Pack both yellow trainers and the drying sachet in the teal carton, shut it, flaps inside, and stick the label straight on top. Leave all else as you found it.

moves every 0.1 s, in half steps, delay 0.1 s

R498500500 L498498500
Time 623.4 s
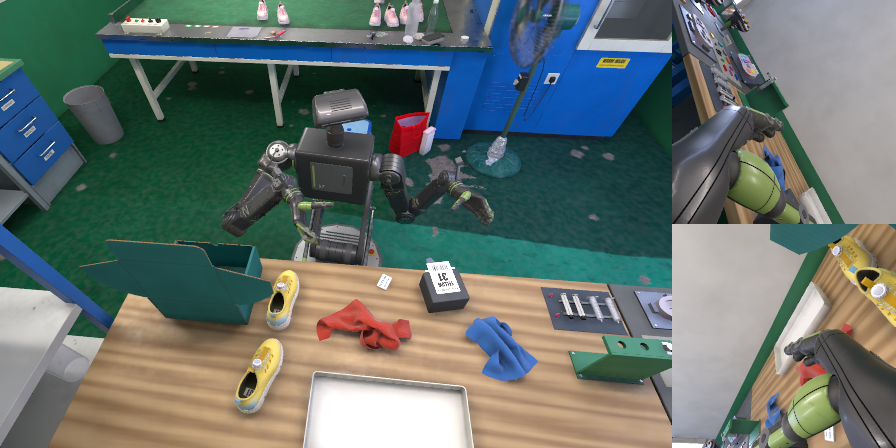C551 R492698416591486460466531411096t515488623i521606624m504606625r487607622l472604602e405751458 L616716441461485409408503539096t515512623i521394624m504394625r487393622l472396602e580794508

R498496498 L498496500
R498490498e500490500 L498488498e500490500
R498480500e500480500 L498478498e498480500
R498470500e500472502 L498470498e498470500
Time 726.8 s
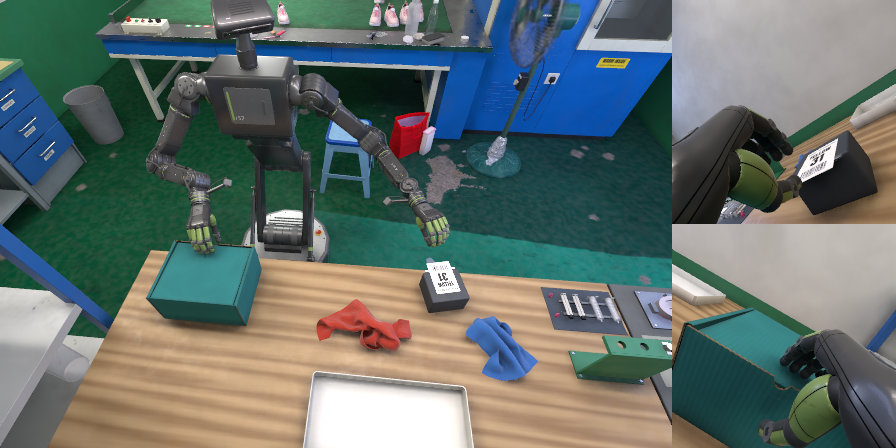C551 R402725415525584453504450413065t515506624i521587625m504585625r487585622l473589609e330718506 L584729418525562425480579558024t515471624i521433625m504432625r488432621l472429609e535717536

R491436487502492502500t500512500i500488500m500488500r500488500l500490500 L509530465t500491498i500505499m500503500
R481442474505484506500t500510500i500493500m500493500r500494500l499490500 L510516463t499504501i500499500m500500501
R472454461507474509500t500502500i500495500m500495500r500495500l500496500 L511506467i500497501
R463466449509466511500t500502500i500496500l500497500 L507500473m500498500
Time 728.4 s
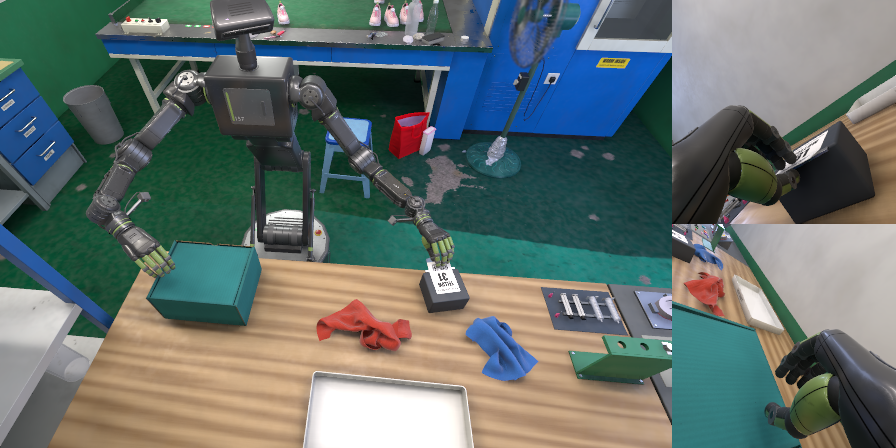C551 R380707382534591477574459446030t515524624i521569625m504569625r487570622l472572610e331684477 L588737405525562426480579558005t515465624i521445626m504445625r488442621l472442609e526721515

Lt500498500i500501499r500504500
Lt500494498i500505498m500501499r500508500l500505500
Lt501485494i499509496m500503497
Lt502478491i499512495m500505496
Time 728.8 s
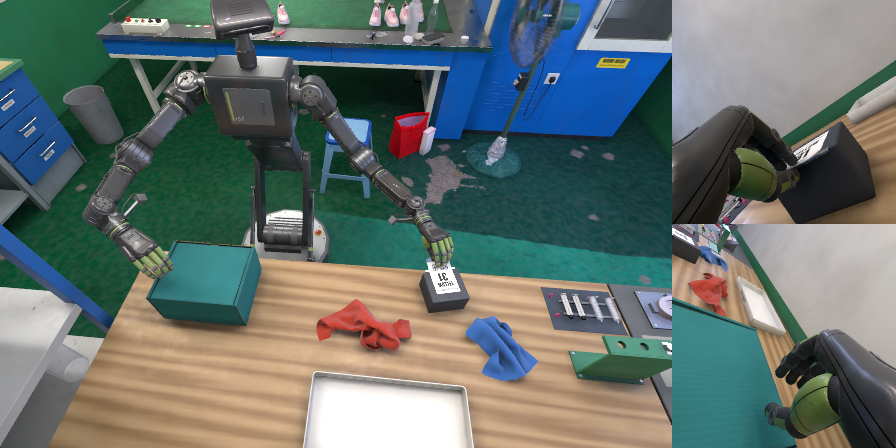C551 R379707382534591477575459448030t515524624i521569625m504569625r487570622l472572610e332683476 L588737405525562425480579558001t515463624i521448625m504447626r487448622l472448609e526721515

Lr501504498
R496498504 L498500504500500500500i499512496m501506498r501505498l501501500
Lr501506497
L498500502i499512495r501505498
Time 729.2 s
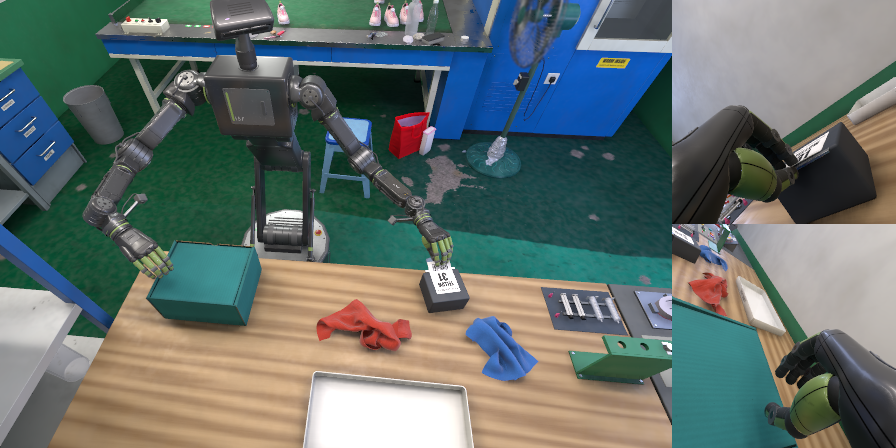C551 R379707382533591477575459448030t515524624i521569625m504569625r487570622l472572610e332683476 L588737405526561425481579558000t515461624i521449625m504448625r487449622l472450609e526721515

hold
hold
R498500502t500504500i500496500m500495500r500494500l500495500 L499500506
L497498508
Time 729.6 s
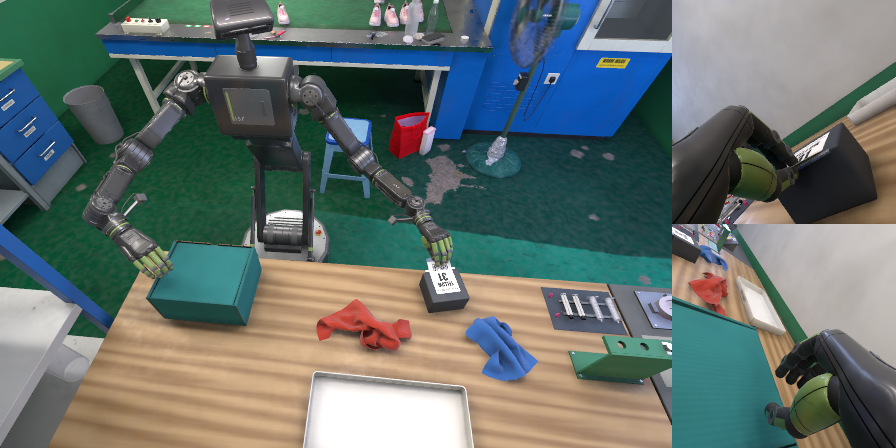C551 R379707382533591477575459448030t515524624i521569625m504569625r487570622l472572610e332683477 L588736405526561425481579558000t515461624i521450625m505448625r487450622l473451609e526721515

R498500504t500504500i500495500m500495500r500494500l500494500 L498494516e499504512
R498500504t500504500i500495500m500495500r500494500l500494500 L494488525e505502526
R496502504t500504500i500495500m500495500r500494500l500494500 L491478535r501506497
R498502504i500495500m500495500r500494500l500494500 L492466537
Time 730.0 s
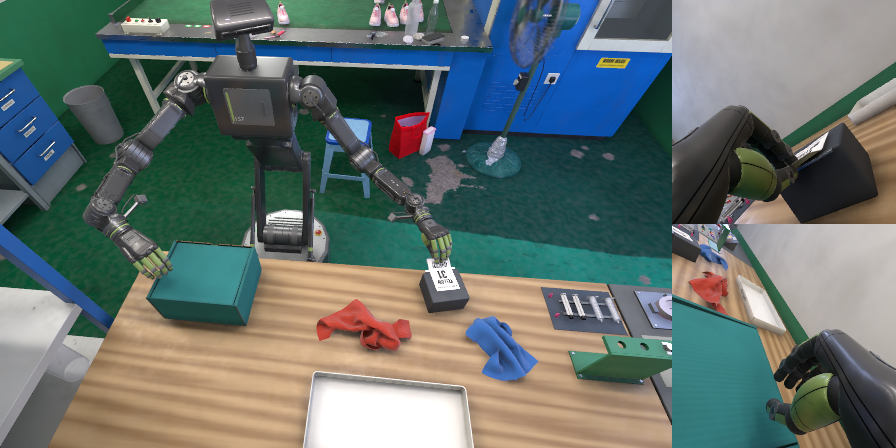C551 R379708382533591477575460448018t515530624i521563625m504562625r487561622l472564610e332684477 L587735408526561425481579558000t515460623i521449626m505449625r487450622l473451609e527722518

R500504504t500504500i500495500m500495500r500494499l501493500 L491454535t502483493i499513494m500505497r500502499
R500504502t500504500i500495500m500495500r500494500l501493499 L491442533
Rt500504500i500495500m500495500r500494500l500494499 L485432528498500500500
Rt499504500i500495500m500495500 L476428518
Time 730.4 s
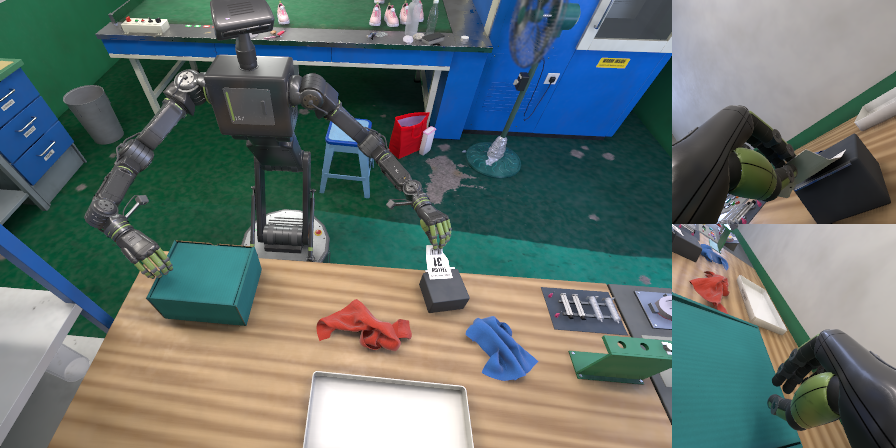C551 R379709382533591477575459448007t516534624i521557625m504556626r487554622l473555609e332684477 L586724415526561425481579558000t516459623i523450625m505447625r488454620l473451609e536716532

R496498502t499504500i500495500m500495500 L461432508494504501500
Rt500504500i500496500 L442440500492506501500
Rt500505500 L423452494490506499500e525454506
Rt500505500 L406462487490506499500
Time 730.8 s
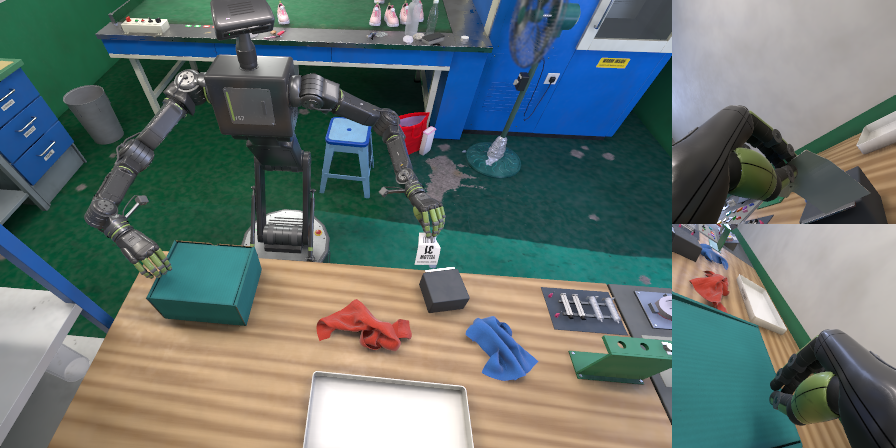C551 R379709382533591477575459448000t515539624i521552626m504551626r487551622l472553609e333684477 L575710415524558422482582555000t516459623i523450625m505447625r488454620l473451609e550697541

Rt500504499i500497499m500499499 L398474486490506499500
Rt501510496i500493497m500497498 L390480485492508499500e502498478
L386486485494508499500t503483493m500507496e501500470
Rt501503499i500497499m500499500 L384490485496506498500e498506462
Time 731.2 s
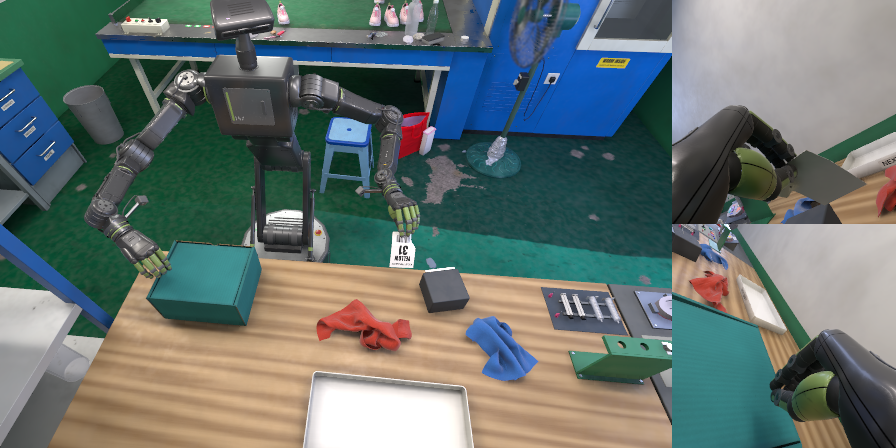C551 R379709382533591477575459448000t515542624i521551625m504550625r487551622l472553609e332684477 L552706411520553417486585551000t516459623i523450625m505447625r488454620l473451609e552692539

Ri499497499 L384490485496506498500e492518457
L384488487498506498500e486528455
L382486487500506498500e477540452
L384484487500506498500e469548449
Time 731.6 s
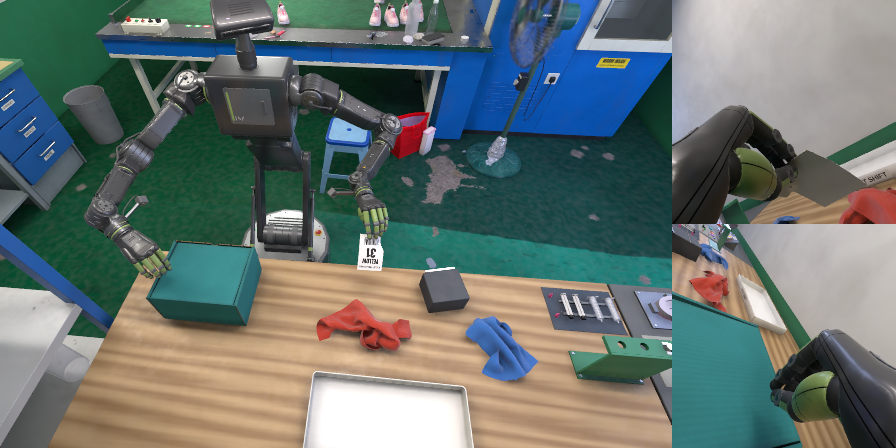C551 R379709382533591477575460448000t515541624i521551626m504549625r487551622l472553609e332684477 L528705408518551416489586550000t516459623i523450625m504448625r488454620l473451609e551696530

L386484487e460550444
L384484487500506498500
L384482487502506498500
L384484489502506498500
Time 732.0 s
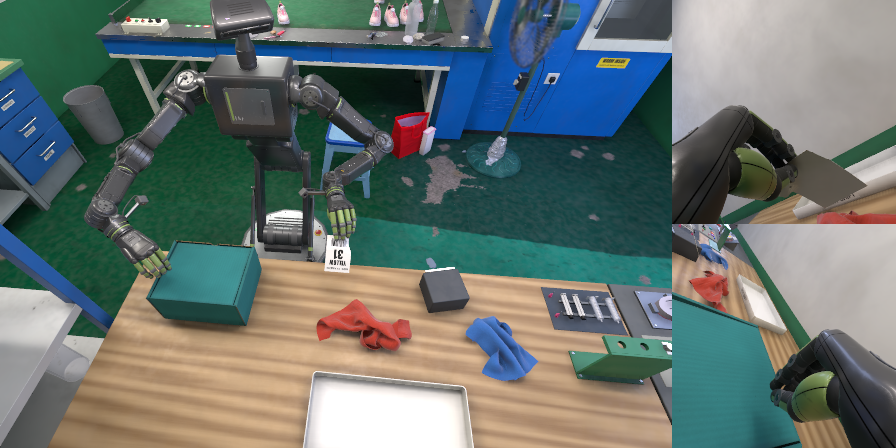C551 R379709382533591477575459448000t515541624i521551626m504549625r487551622l472553609e332684477 L503703404516552416492586551000t516459623i523450625m504448625r488454620l473451609e542706519

L384484489e429546437
Ri500497499 L386486489498504498500e425540437
Rt500503499 L386486487498506498500e418536440
L386488489500506498500e414530444
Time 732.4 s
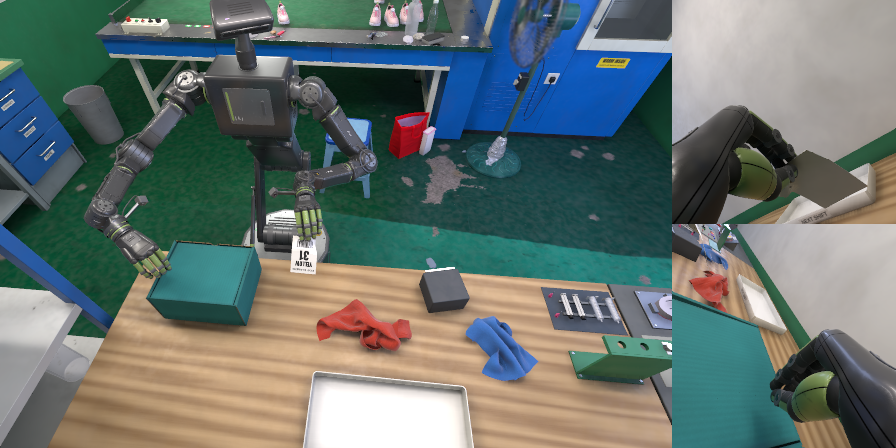C551 R379709382533591477575459448000t515541624i521551626m504549625r487551622l472553609e332684477 L478701401514552416495586552000t516459623i523450625m504448625r488454620l473451609e527717505

L387486491498506496500t503484493i496513494m500507496e413524448
L388490489498504496500e411518453
Rt501504499 L394490488498504496500e413510458
L397490490498504496500i501512495e416504462
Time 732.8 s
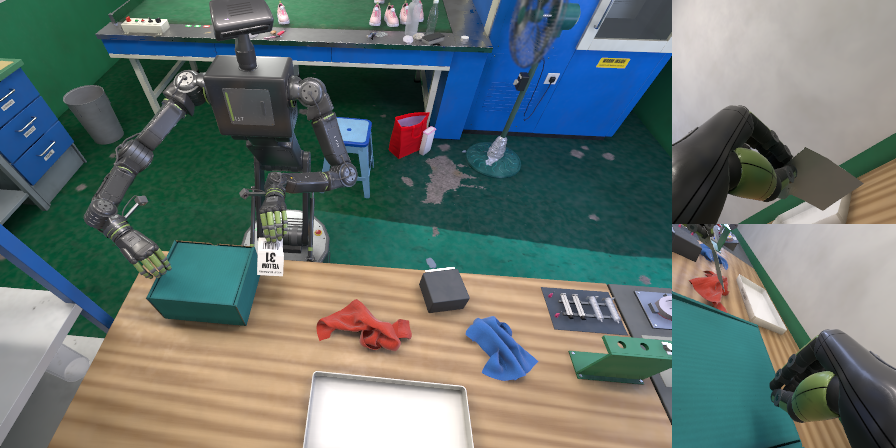C551 R379709382534591477575459448000t515541624i521551626m504549625r487551622l472553609e332684477 L453699398513551415498586551000t515459623i518449625m503449624r488454620l473451609e508723494

L401492492498504498500e418500466
L403492491498504498500e421496470
L403494491498504496500e421490474
L403496491500504496500i499514494e421486476
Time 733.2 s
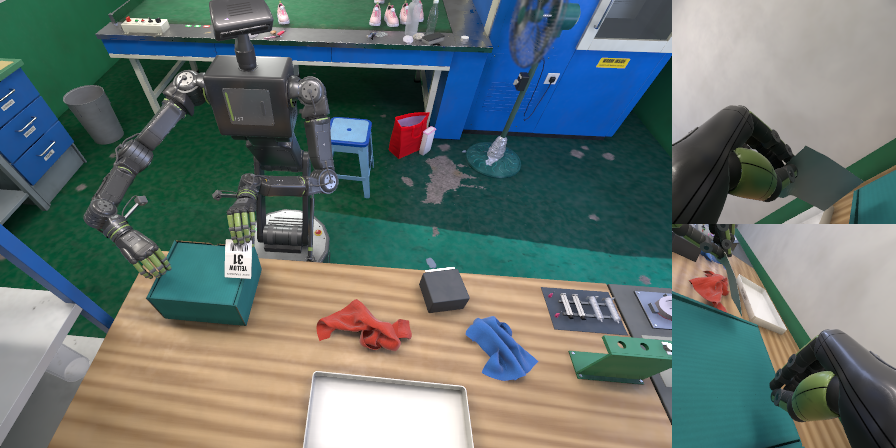C551 R378709382534591477575459448000t515541624i521551626m504549625r487551622l472553609e332684477 L430698395512550414502587550000t516459623i521449625m503449624r488454620l473451609e490723486

L405496491500504496500
L409498491500504496500
L417500492500506496500e445466471
L433502495e466458461
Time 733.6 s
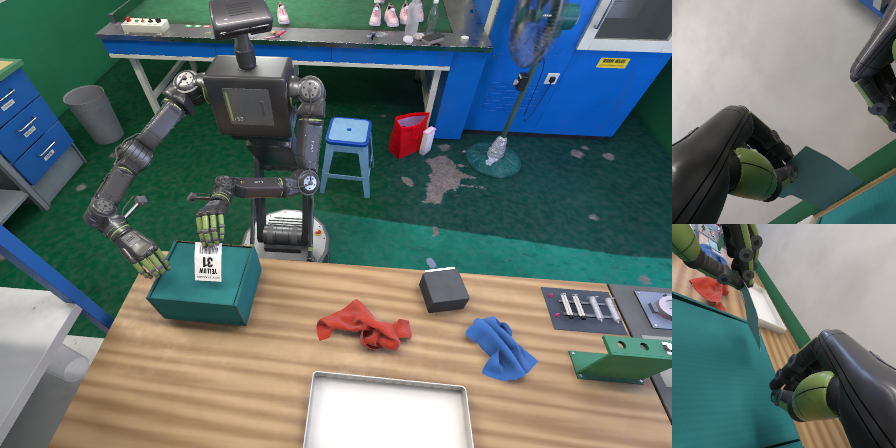C551 R378709382534591477575459448000t515541624i521551626m504549625r487551622l472553609e332684477 L409698392511549414506586550000t516459623i521449625m503449624r488454620l473451609e472719482

L457502496500502498500e479464470
L476502498t501484493e486478483
L490498501
hold
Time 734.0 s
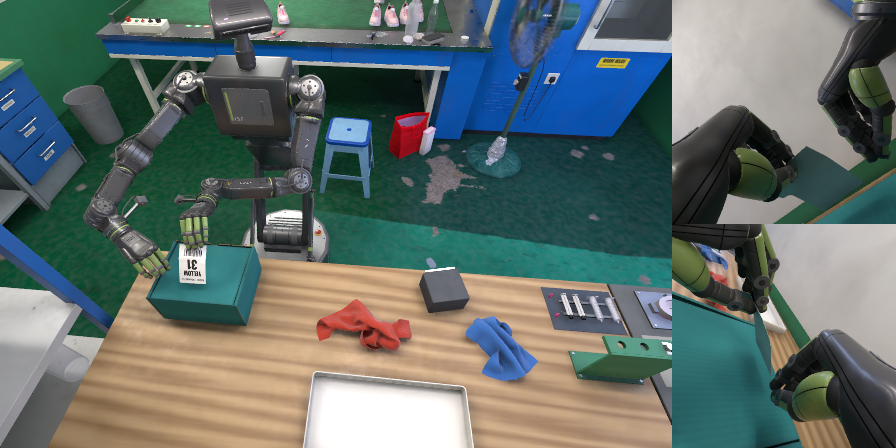C551 R378709382534591477575459448000t515541624i521551626m504549625r487551622l472553609e332684477 L400699391511549413508586550000t516459623i521449625m503449624r488454620l473451609e467712476

hold
hold
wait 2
R504496504 L504498502
R506496503
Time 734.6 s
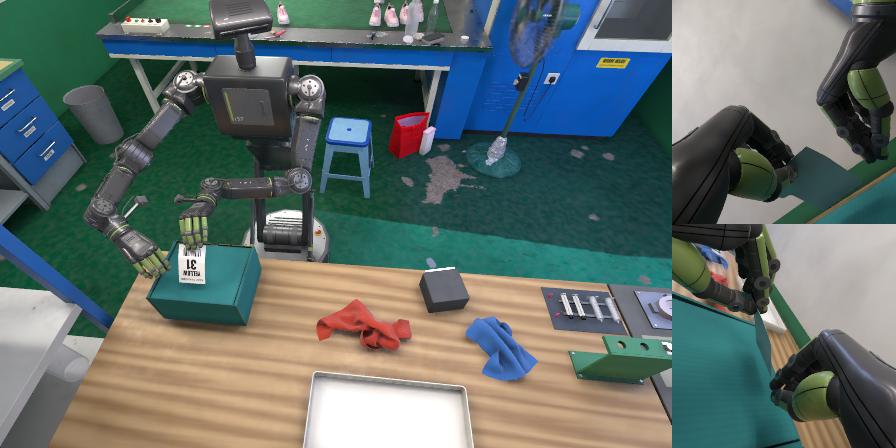C551 R378709382534591477575459448000t515541624i521551626m504549625r487551622l472553609e332684477 L400699391511549413508586550000t516459623i521449625m503449624r488454620l473451609e466712476

Rt501503499
hold
hold
L504502504500502498500e507496493
R504496502 L505506506500502496500t500484494m501505498e513492491
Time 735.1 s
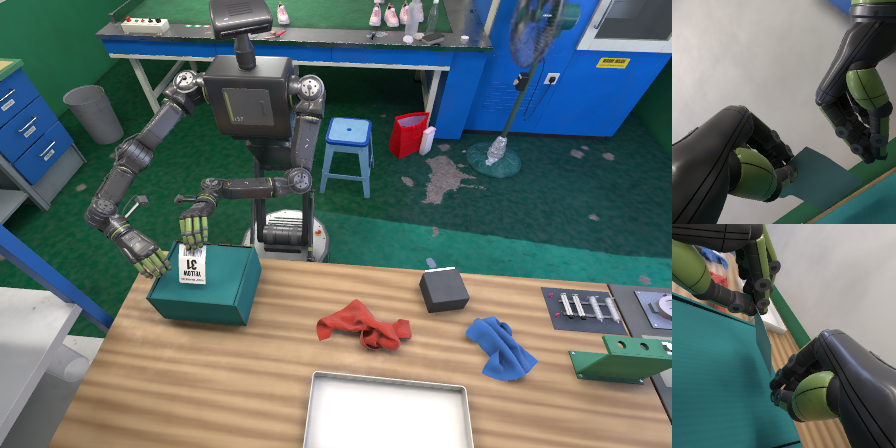C551 R379709382534591477575459448000t515541624i521551626m504549625r487551622l472553609e332684477 L401699391511549413508586550000t516459623i521449625m503449624r488454620l473451609e467712476

R508496501 L507514507499502494500e517492490
R512498501 L505524512499502492500e516498494
R524500498 L505532514499502492500
R536500494 L506534516499502494500
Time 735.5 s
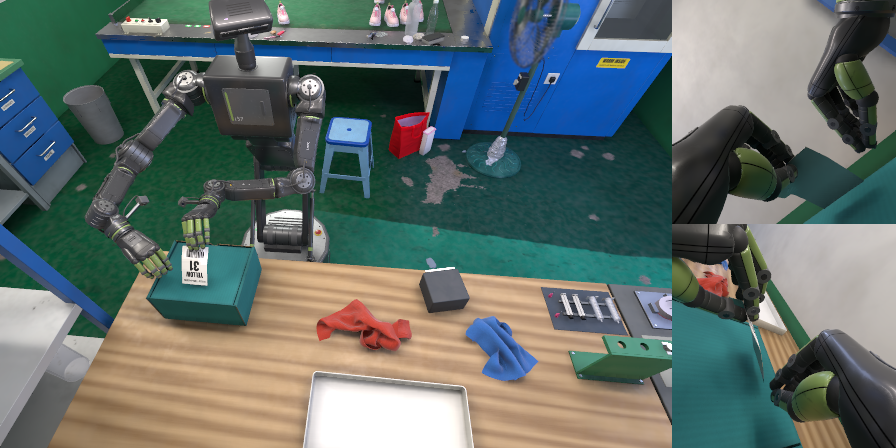C551 R380709382534591477575459448000t515541624i521551626m504549625r487551622l472553609e333684477 L401702392511548413513586549000t516459623i521449625m504449625r488454620l473451609e470711474

R548502493 L506536518500502496500
R554506493 L504536520
R556512493 L504530518
R552520495e531502487 L504526516
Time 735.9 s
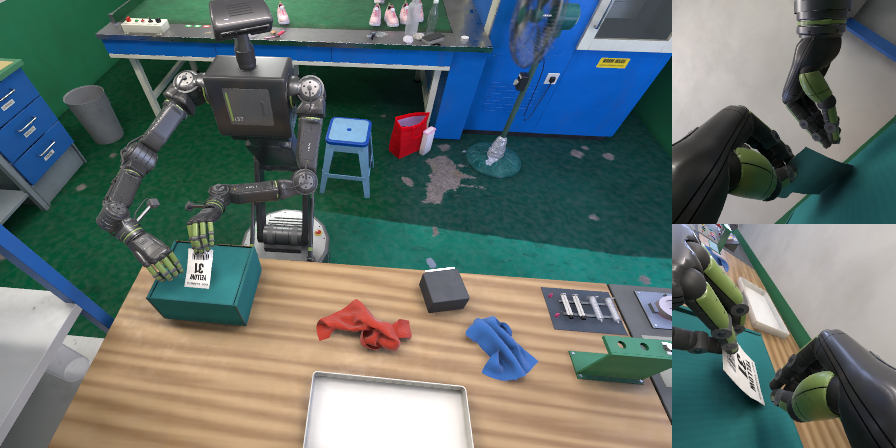C551 R389711380534591477575459448000t515541624i521551626m504549625r487551622l472553609e338685474 L402710395512547413516586549000t516459623i521449625m504449625r488454620l473451609e472715477

R544526500 L503518512
R536526502 L503510508
R526520503
R518510502
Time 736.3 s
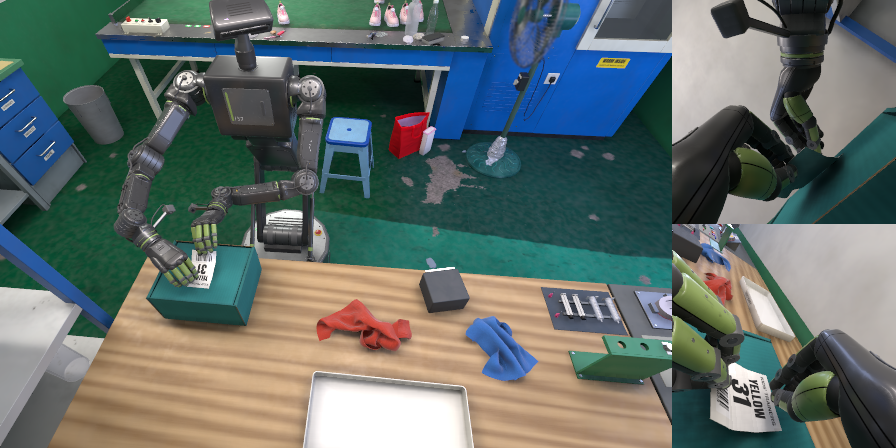C551 R398716379534591477575459448000t515541624i521551626m504549625r487551622l472553609e343687472 L402715397512547413516586549000t516459623i521449625m504449625r488454620l473451609e473717479

R510504503
R504500504
hold
hold
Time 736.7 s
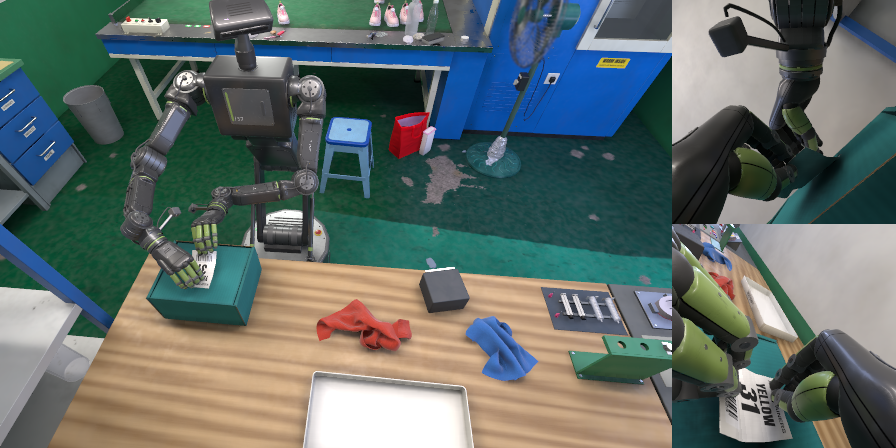C551 R401718379534591477575459448000t515541624i521551626m504549625r487551622l472553609e344688472 L402715397512547413516586549000t516459623i521449625m504449625r488454620l473451609e473717479

hold
R500506502
R500514502
R502516504498498500500
R502512504
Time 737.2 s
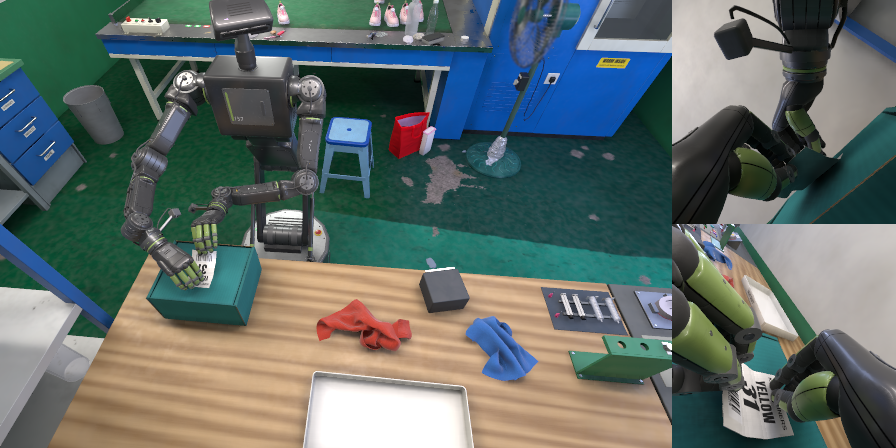C551 R400720378534591477575459448000t515541624i521551626m504549625r487551622l472553609e345688472 L402715397512547413516586549000t516459623i521449625m504449625r488454620l473451609e473717479

R502516504500500502500t501510496i499493497m501498498 Lt499484493
R502516504t502517492i499488495m501496497
R504516502t502519491i498487494m501495497
Rt502516492
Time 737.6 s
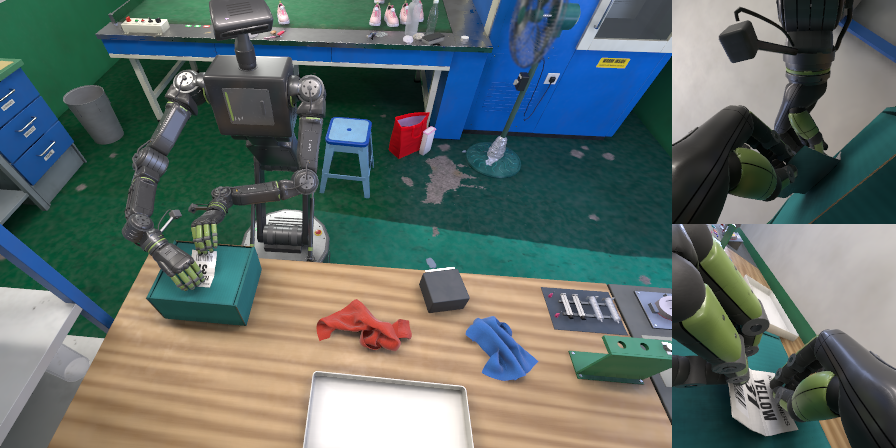C551 R400721379534591476575459449000t515546622i522552626m504550624r487551622l472553609e345689472 L402715398512547413516586549000t516459623i521449626m504449625r488454620l473451609e473717479

Rt502515493m500495498
hold
Lt499488495i499511495m501504498
Rt503516493i499485494 Lt500496499i500504499m500501500
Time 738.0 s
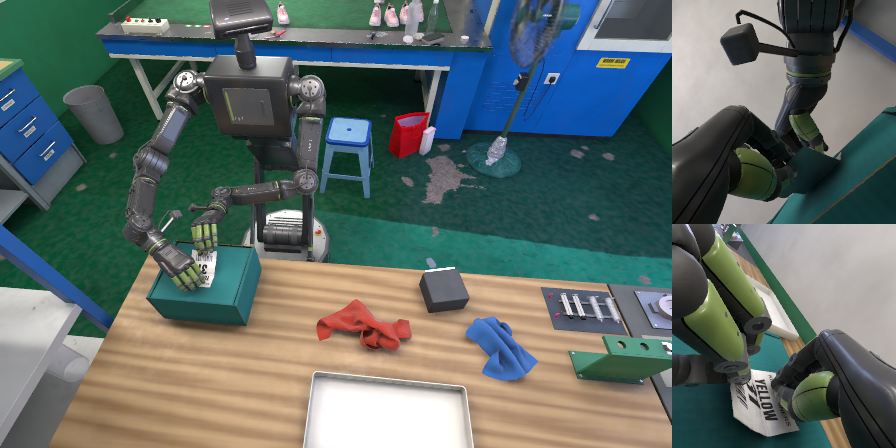C551 R401721378534591476575459449000t514547622i520553626m504549624r487551622l472553609e346689472 L402715397512547413516586549000t515459623i521449626m504449625r488454620l473451609e472717479

Lt500501500i500499500m500499500r500499500l500499500
Lt500503500i500497500m499497500r500496500l500496500
L502500502t500503500i500497500m500496500
Li500497500m500497500
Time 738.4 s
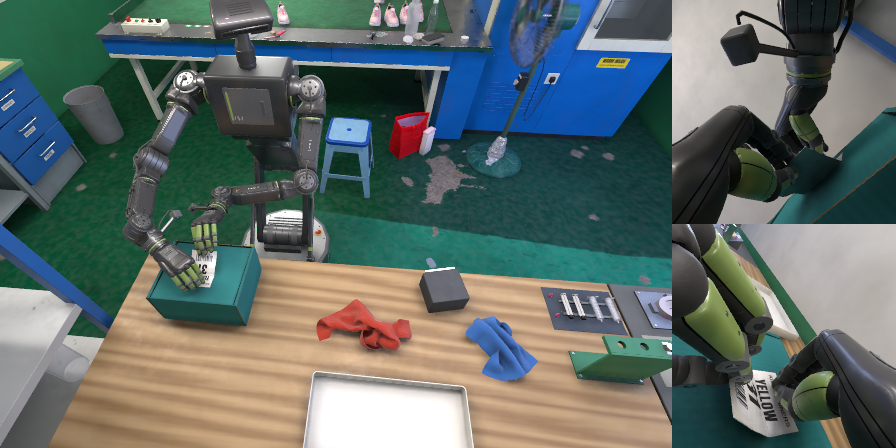C551 R401721378534591476575459449000t514547622i519554626m504549624r487551622l472553609e346689472 L402715398512547413516586549000t516461624i520448626m504448625r488453620l473450609e472717479

hold
hold
Lt500504500i500494500m500495500r500493500l500494500
Lt500506500m500494500r500491501l500493500
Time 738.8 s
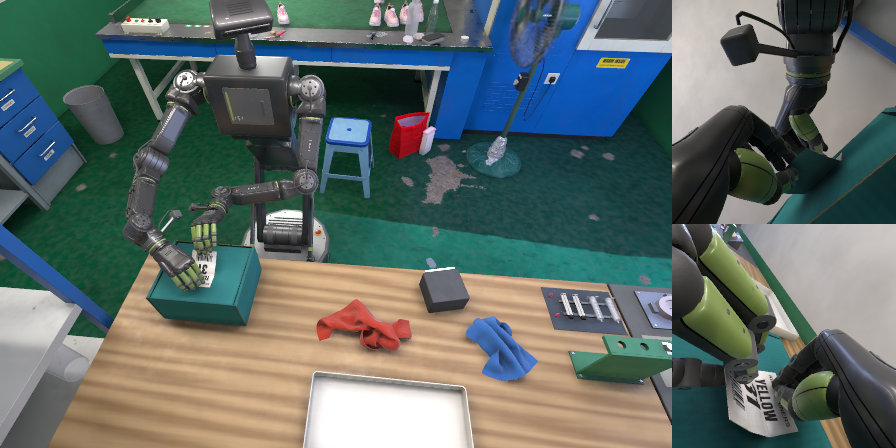C551 R401721378534591476575459449000t514547622i519554626m504549624r487551622l472553609e346689472 L402715398512547413516586549003t515463624i520445626m504445625r488450620l473447609e472717479

Lt499507501r500490501
Lt499506501l500494500
Lt499508501i501497500m500496501r500494501l500493500
Lt498508500
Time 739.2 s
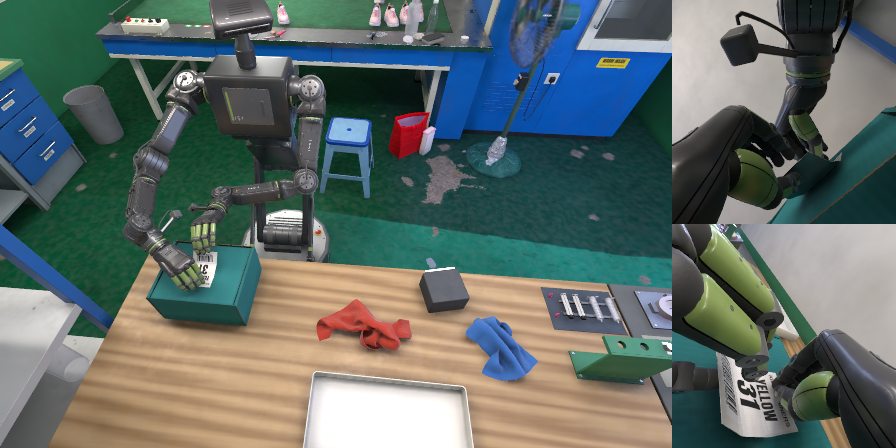C551 R401721378534591476575459449000t514547622i519554626m504549624r487551622l472553609e346689472 L402715398512547413516586549015t516469624i520439626m504439625r488440621l473440609e472717479

hold
Li500499500m500499500
hold
L502498504t499500500
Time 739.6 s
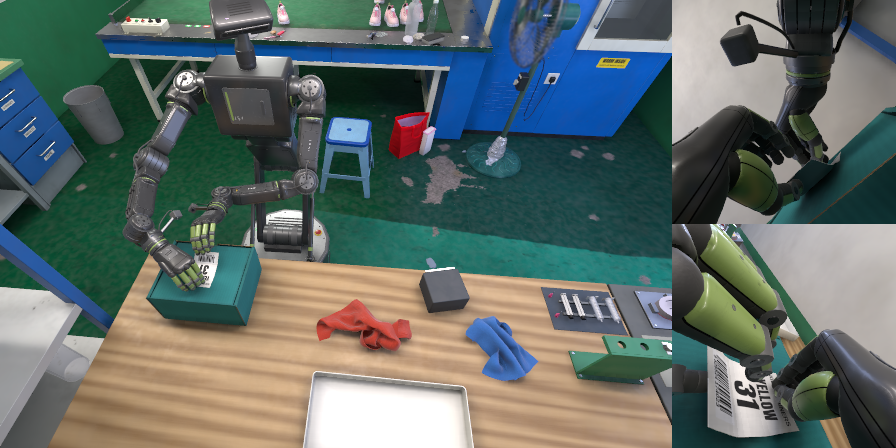C551 R401721378534591476575459449000t514547622i519554626m504549624r487551622l472553609e346689472 L402715398512547413516586549025t515477624i521437626m504436626r488436622l473434609e472717479

L503498506t499499500
L503498512t499498500
L504496520t499497500
L507494531t499496500
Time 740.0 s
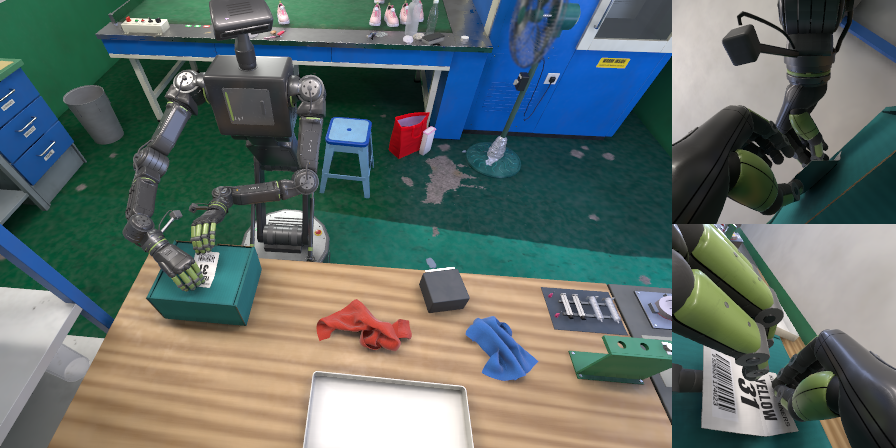C551 R401721378534591476575459449000t514547622i519554626m504549624r487551622l472553609e346689472 L402715398512547413516586549025t515477625i521436626m504436625r488436622l473434609e473717479

L512492541t498496499
L516490539e521508506
L517490530t499498499e520504504
L516494519
